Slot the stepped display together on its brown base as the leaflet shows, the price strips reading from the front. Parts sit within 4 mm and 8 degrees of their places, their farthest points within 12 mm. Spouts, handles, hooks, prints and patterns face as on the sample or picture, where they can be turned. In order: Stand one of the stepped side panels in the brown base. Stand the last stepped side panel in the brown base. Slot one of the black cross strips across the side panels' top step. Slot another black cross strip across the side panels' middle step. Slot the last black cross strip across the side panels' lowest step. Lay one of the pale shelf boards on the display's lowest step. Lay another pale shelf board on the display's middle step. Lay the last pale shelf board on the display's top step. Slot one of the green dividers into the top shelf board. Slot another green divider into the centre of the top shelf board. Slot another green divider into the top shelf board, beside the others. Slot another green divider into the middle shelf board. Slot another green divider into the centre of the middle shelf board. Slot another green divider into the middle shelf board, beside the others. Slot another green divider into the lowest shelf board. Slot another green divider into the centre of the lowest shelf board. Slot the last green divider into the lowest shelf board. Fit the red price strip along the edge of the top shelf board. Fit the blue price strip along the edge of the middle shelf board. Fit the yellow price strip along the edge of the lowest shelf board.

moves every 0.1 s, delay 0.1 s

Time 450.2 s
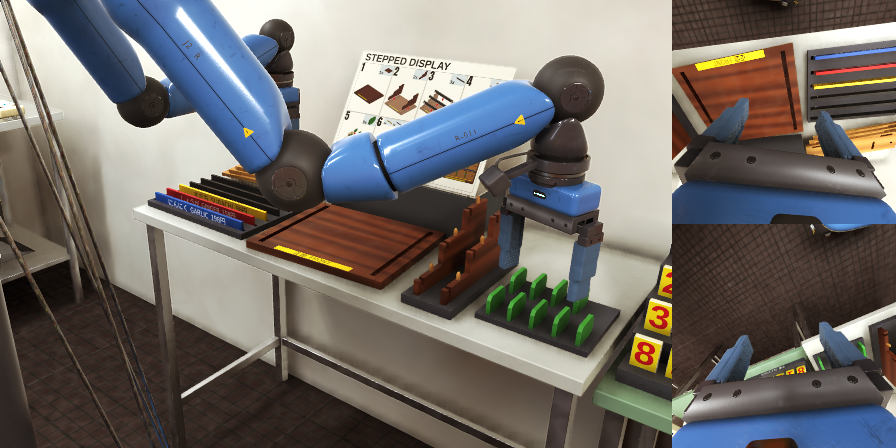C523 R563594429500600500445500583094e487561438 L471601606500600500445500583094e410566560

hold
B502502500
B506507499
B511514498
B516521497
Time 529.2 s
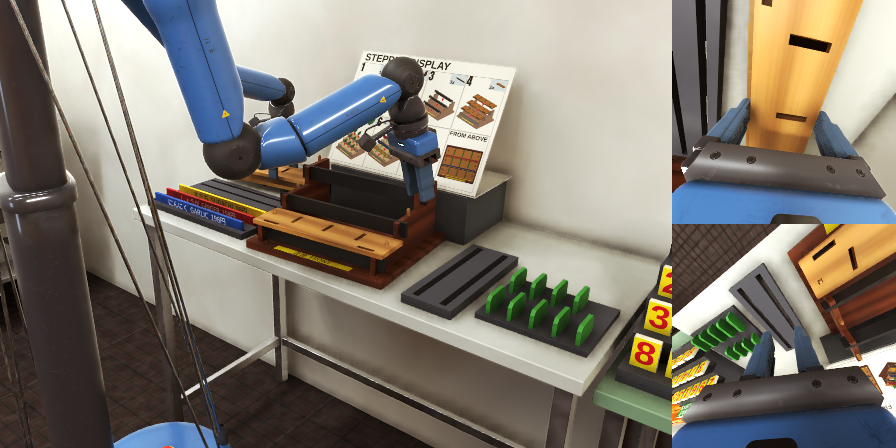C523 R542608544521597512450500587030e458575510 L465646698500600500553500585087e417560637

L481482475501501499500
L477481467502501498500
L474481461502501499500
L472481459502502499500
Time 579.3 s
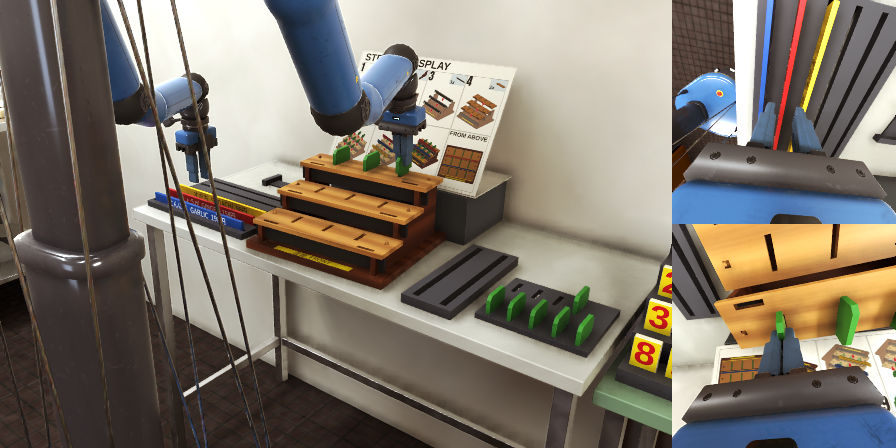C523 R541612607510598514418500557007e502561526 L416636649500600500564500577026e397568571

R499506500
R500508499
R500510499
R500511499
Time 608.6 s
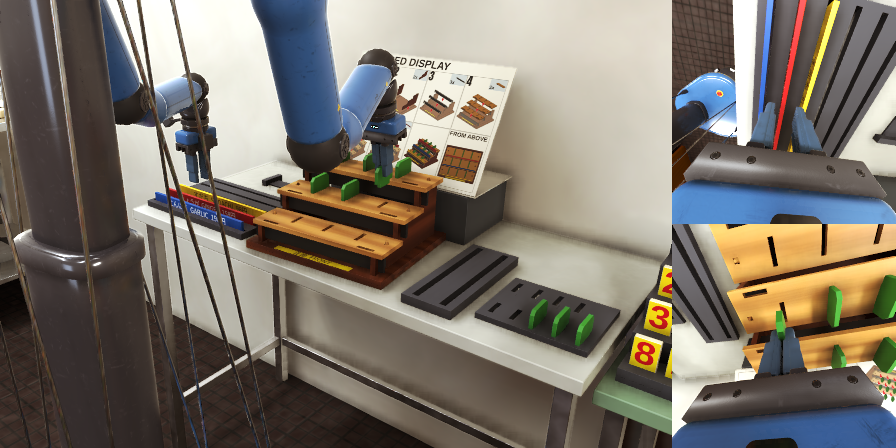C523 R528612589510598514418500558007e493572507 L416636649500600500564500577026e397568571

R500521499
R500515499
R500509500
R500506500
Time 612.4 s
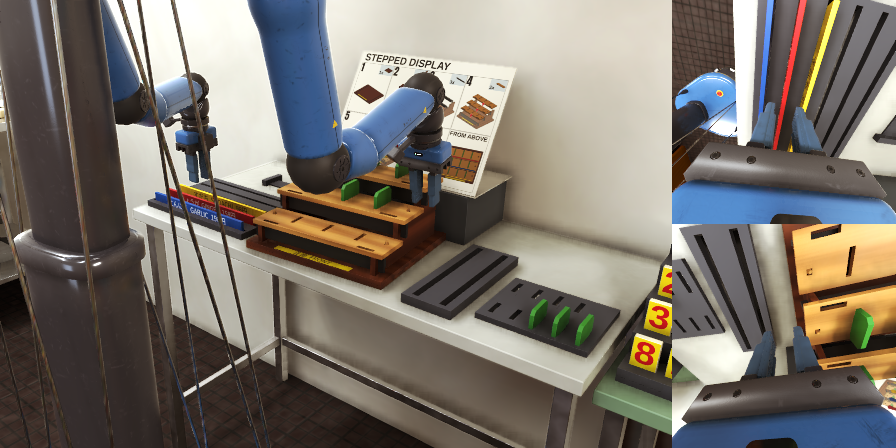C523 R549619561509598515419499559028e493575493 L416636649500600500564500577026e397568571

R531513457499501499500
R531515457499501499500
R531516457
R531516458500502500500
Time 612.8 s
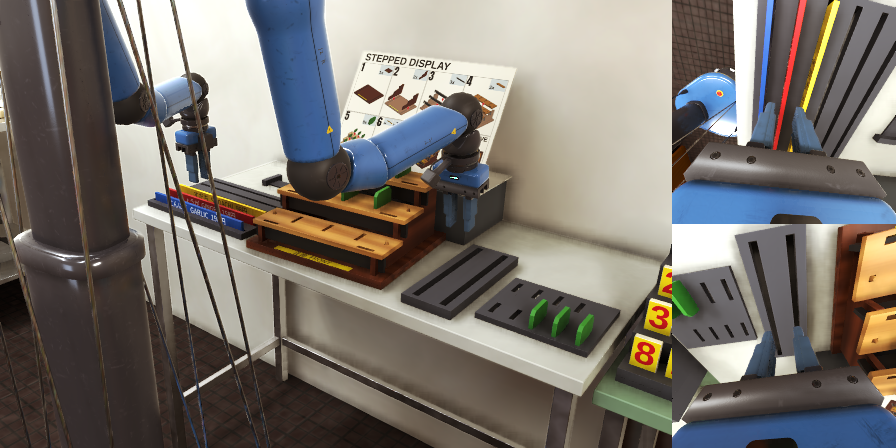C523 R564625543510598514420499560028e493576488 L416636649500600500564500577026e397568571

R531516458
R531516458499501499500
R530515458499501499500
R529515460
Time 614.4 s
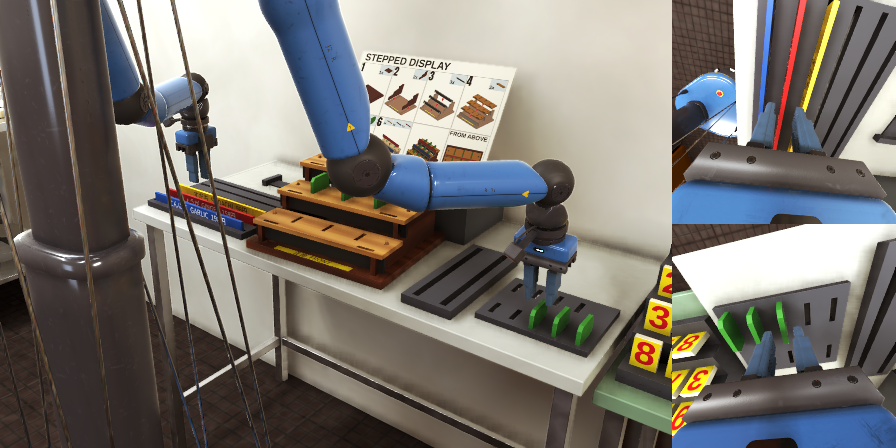C523 R592644507511598514423499563028e509573483 L416636649500600500564500577026e397568571

R500513500
R500514500
R499512500
R499508500
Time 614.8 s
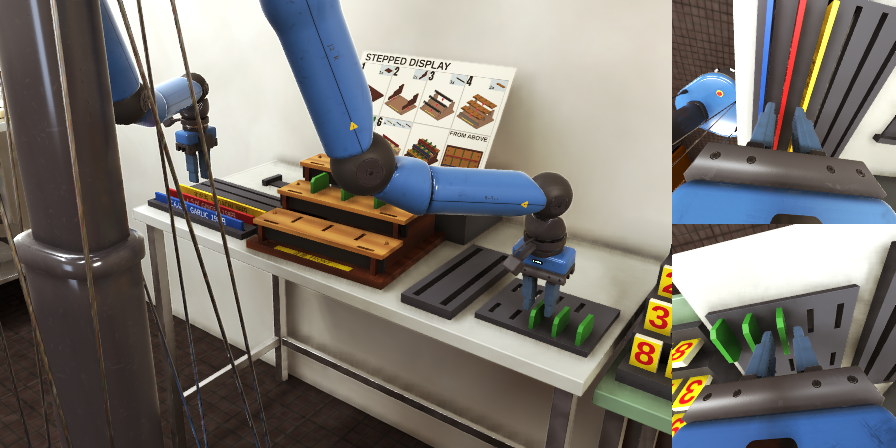C523 R592650507510598514423499564028e510573484 L416636649500600500564500577026e397568571

hold
R500500500
R500500500500500499472
R500500500
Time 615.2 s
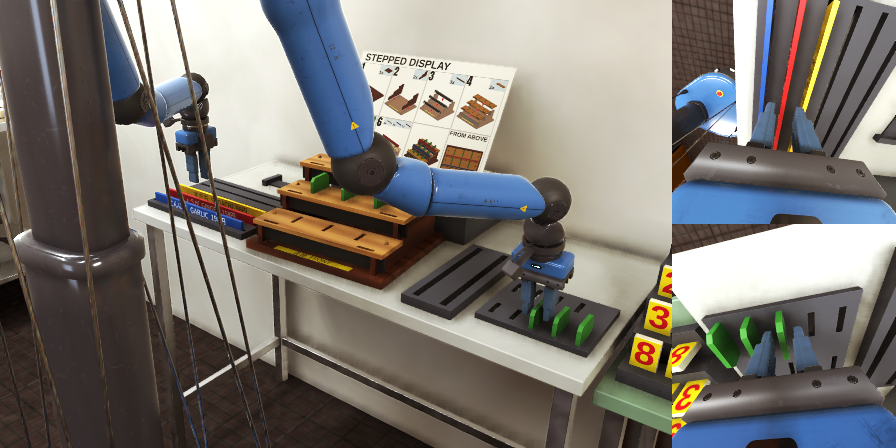C523 R592651507511598514423500563028e510573484 L416636649500600500564500577026e397568571

hold
hold
hold
hold
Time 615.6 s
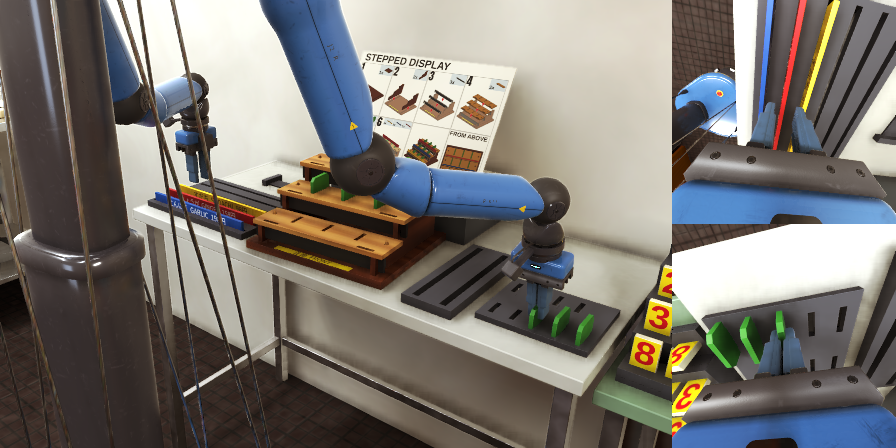C523 R592651507511598514423500563007e510573484 L416636649500600500564500577026e397568571

R500498500
R500490500
R498481501
R491478507
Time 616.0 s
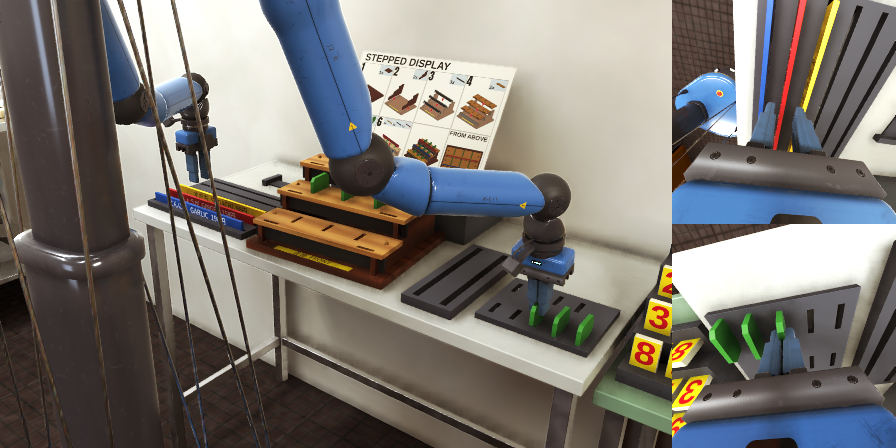C523 R592648507511598514423500563007e509573484 L416636649500600500564500577026e397568571

R482479515
R471484524
R463489532500499501500
R459491535
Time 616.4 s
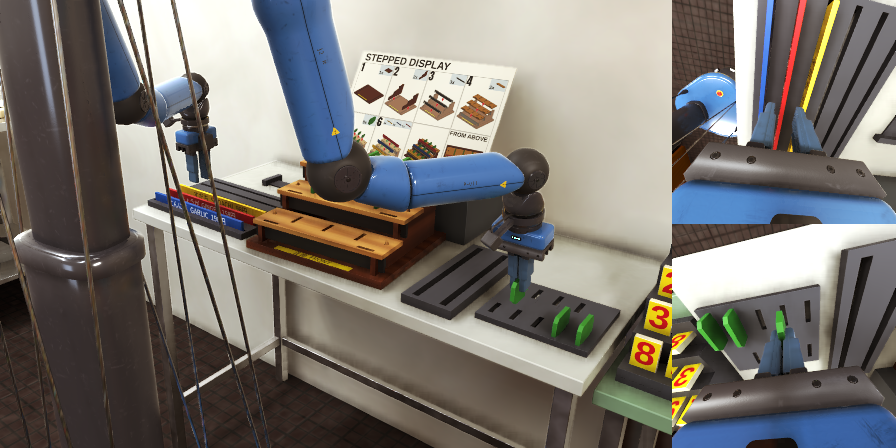C523 R580640516511598513422500563007e498576484 L416636649500600500564500577026e397568571

R458491536500499500500
R458492536
R458492535
R458492535501499501500
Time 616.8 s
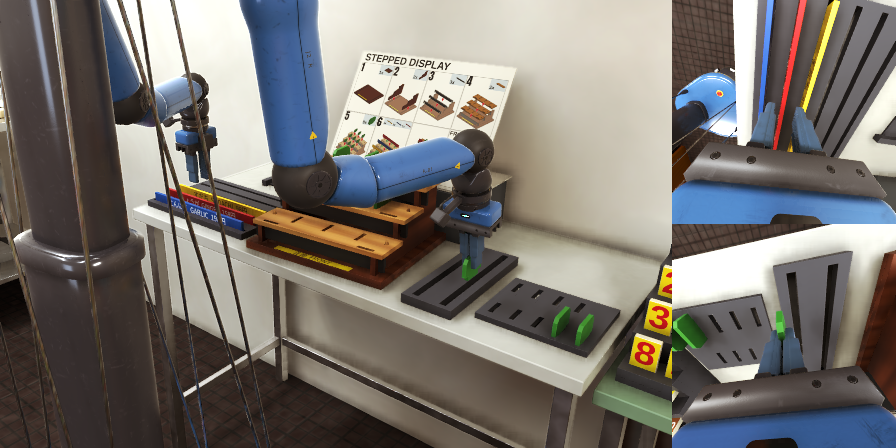C523 R563636530512599513422501563007e488577482 L416636649500600500564500577026e397568571

R458492536501498501500
R458492536
R458492536
R459492536500499500500
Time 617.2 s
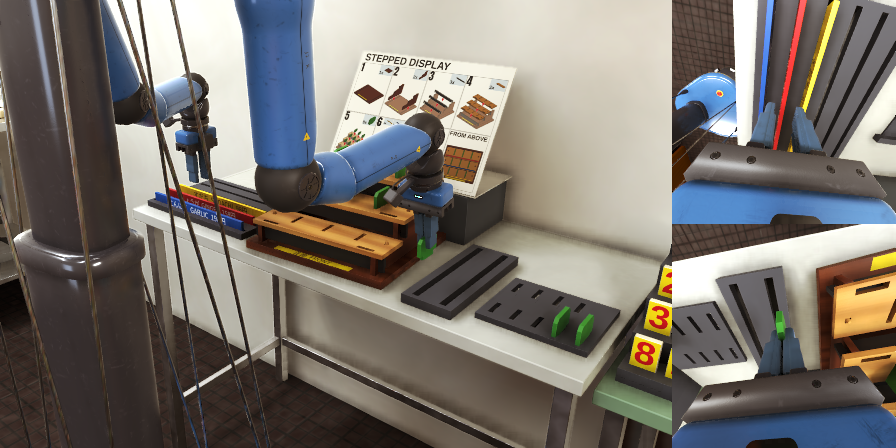C523 R544632544511598513421500561007e482577479 L416636649500600500564500577026e397568571

R458492536
R458492536501499501500
R458492536
R458491537500499501500
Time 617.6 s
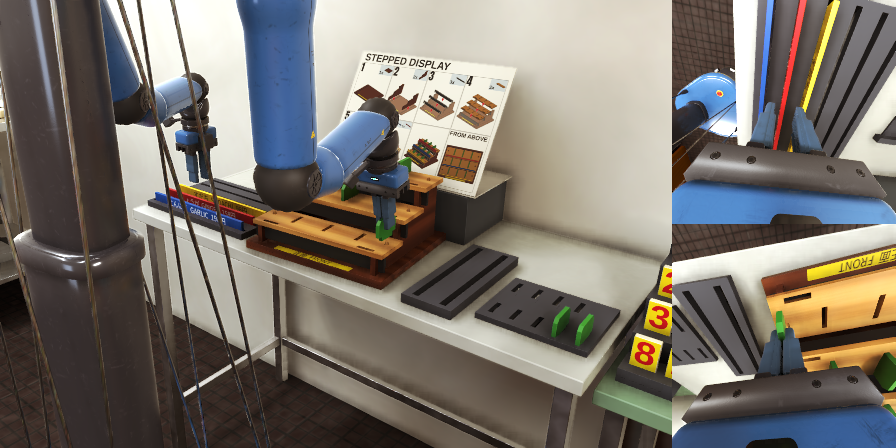C523 R522628561511598514420501560007e482577481 L416636649500600500564500577026e397568571

R458491537
R458492537500499501500
R458492537501498501500
R458492537
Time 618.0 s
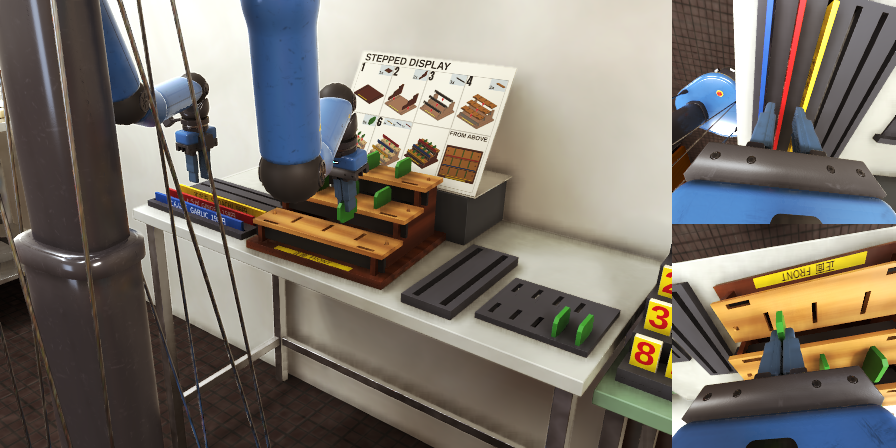C523 R505625575511599514419501559007e483577487 L416636649500600500564500577026e397568571

R459491536
R462491533500499500500
R467493529
R474498522
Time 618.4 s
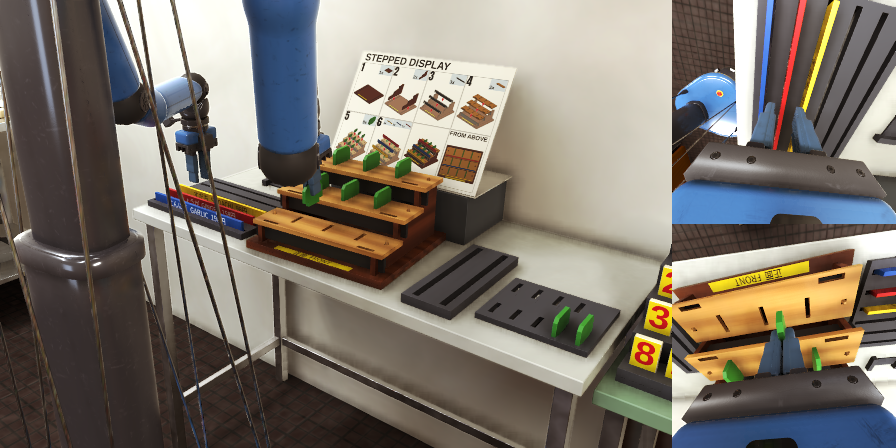C523 R487622589511598514418501558007e482575500 L416636649500600500564500577026e397568571

R481503516
R490514509
R497523503
R500522499
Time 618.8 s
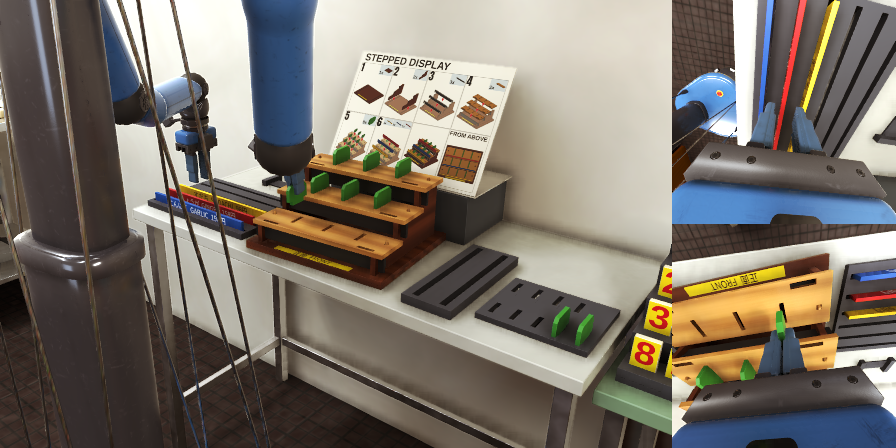C523 R480627595510598514418501558007e479573507 L416636649500600500564500577026e397568571

R500516499
R500511500
R500506500
R500502500
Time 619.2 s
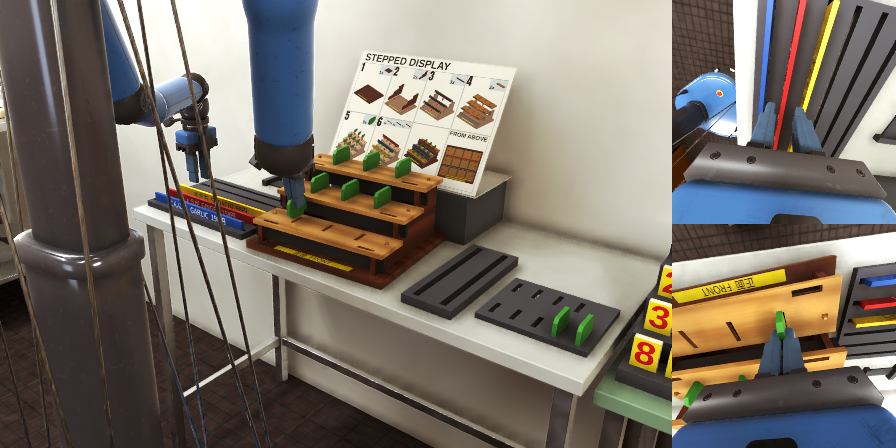C523 R480632595510598514418500558007e479573506 L416636649500600500564500577026e397568571

hold
hold
R500502499
R500504499
R500506500
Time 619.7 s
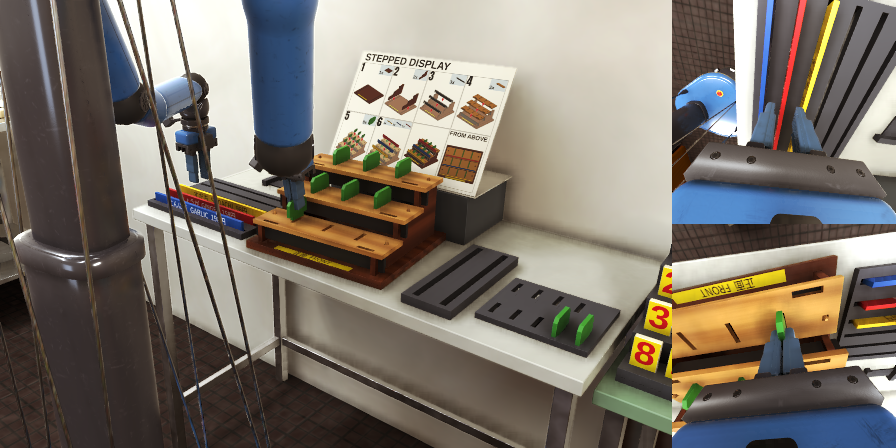C523 R480633594510598514418500558007e479573506 L416636649500600500564500577026e397568571

R500506500
R500506500
R500508499
R500509499
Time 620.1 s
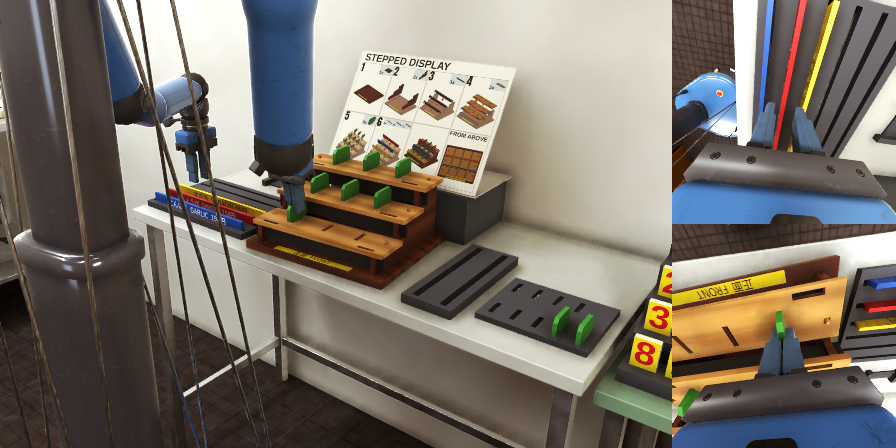C523 R480636595510598514418500558007e479573506 L416636649500600500564499577026e397568571

R500509499
R500508499
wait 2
R500504499
R500502499499500500521
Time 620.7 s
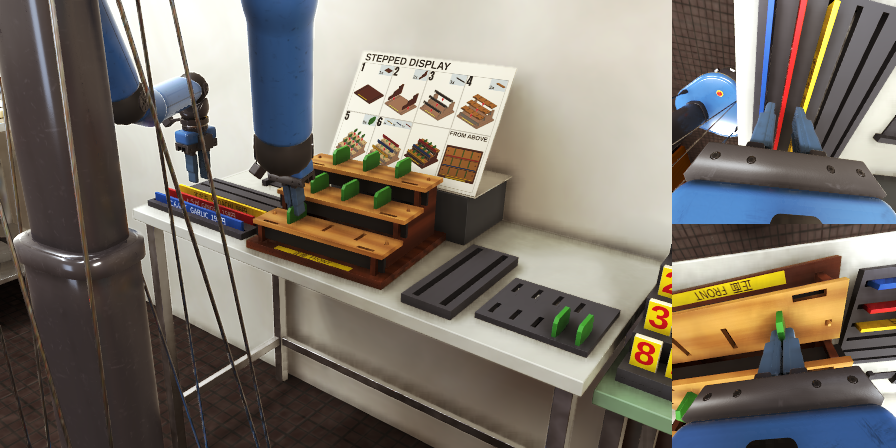C523 R480637595511598515418500558007e479573507 L416636649500600501564499576026e397568571

R500501499
hold
hold
hold
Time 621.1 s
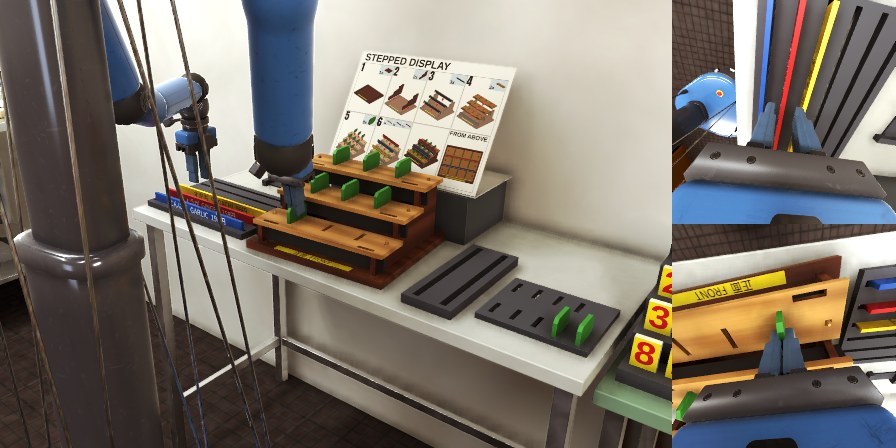C523 R480637594511598514418501558017e479573506 L416636649500600500564500577026e397568571

hold
R500498500
R500490500
R501482499
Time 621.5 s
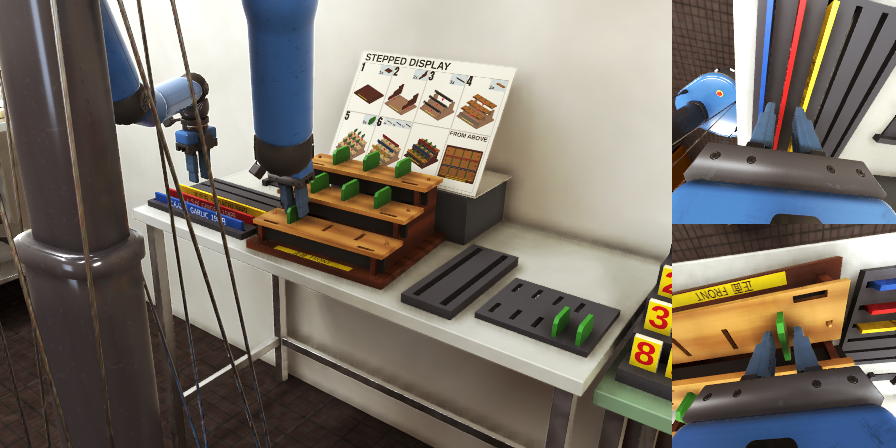C523 R480637594511598514418501558028e479573507 L416636649500600500564500577026e397568571

R505480494
R512482489
R524489480
R534497471500501500500
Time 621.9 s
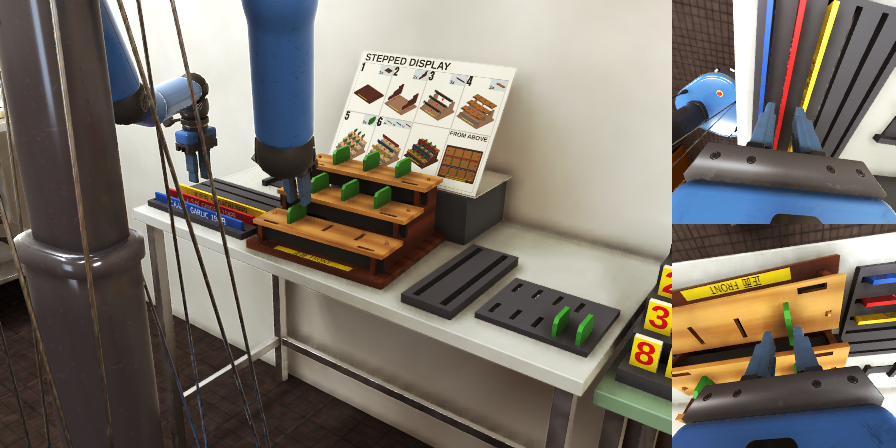C523 R483629592511598514418500558028e480574504 L416636649500600500564500577026e397568571

R539500466
R541500465500501500500
R541501465
R541502465
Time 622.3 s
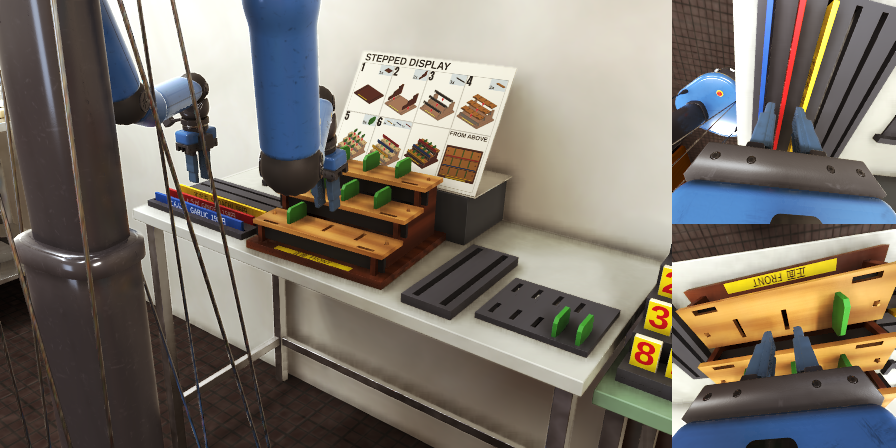C523 R502628577510598514419500559028e483577489 L416636649500600500564500577026e397568571

R541502465500501499500
R541502465
R541503465500501500500
R541504465
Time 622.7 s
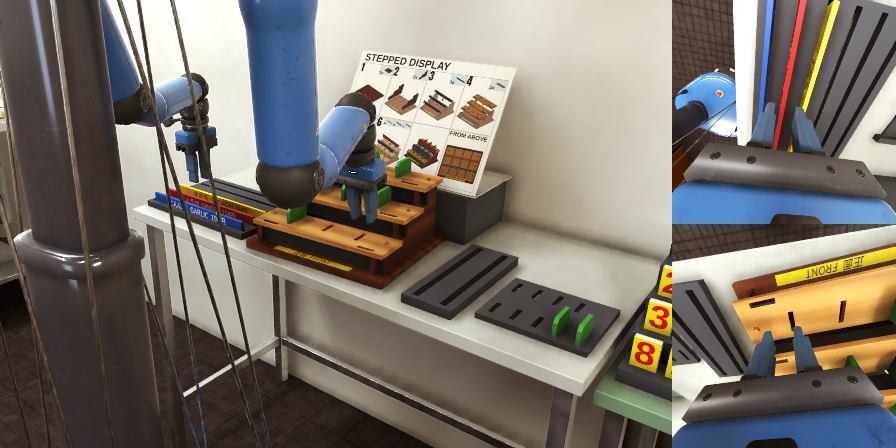C523 R521629562510598514420500560028e482577480 L416636649500600500564500577026e397568571

R541506465499501499500
R541506465499501499500
R541506465
R541506465500501500500
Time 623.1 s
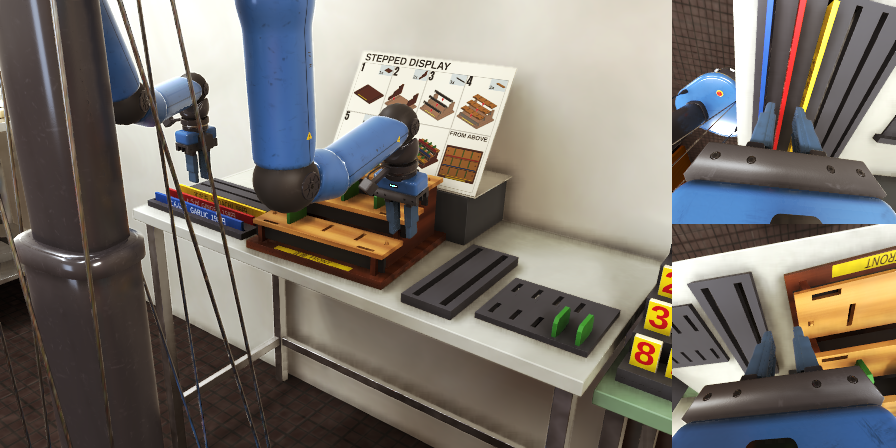C523 R540631547510598514420500561028e482577479 L416636649500600500564500577026e397568571

R542506465
R542506465499501499500
R542506466499501499500
R542506466
